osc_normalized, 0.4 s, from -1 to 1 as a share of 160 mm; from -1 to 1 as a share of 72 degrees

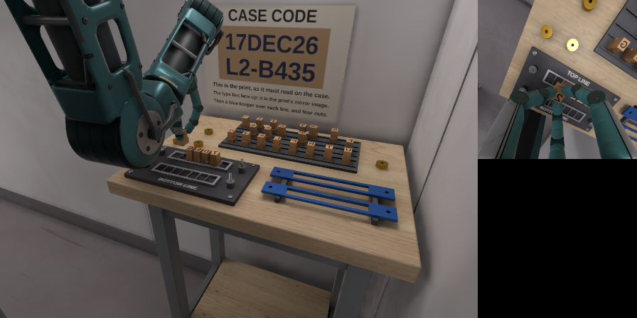R 329 209 91, 5 7 -100, 37 -93 -5, 15, tips 0 -12 151, 15 9 153, -15 9 153. Base. Camera 0 -308 354, 61 62 -50, 70 -71 -1

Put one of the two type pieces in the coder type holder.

[0.002, 0.004, -0.055, -0.025, 0.011, 0.000, 1.00, 0.000, 0.000, 0.000, 0.000, 0.000, 0.000, 0.000, 0.000, 0.000, 0.000, 0.000, 0.000]
